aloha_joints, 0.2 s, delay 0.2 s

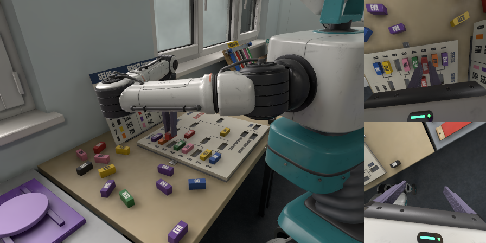R joints 102 88 -85 117 -82 105 -138, 340 -419 175, 0 0 -100, -19 -98 0, 128. L joints 81 49 -81 101 84 -93 166, 470 245 70, 0 0 -100, 91 42 1, 20. Torso joints 309. Base. Camera -248 570 488, 80 -42 -43, -48 -88 -4
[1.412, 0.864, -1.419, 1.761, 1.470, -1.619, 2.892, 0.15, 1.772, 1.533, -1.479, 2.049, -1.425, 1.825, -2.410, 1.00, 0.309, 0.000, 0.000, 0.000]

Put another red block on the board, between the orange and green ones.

[1.388, 0.864, -1.426, 1.754, 1.455, -1.597, 2.884, 0.00, 1.772, 1.532, -1.479, 2.049, -1.425, 1.825, -2.410, 1.00, 0.309, 0.000, 0.000, 0.000]
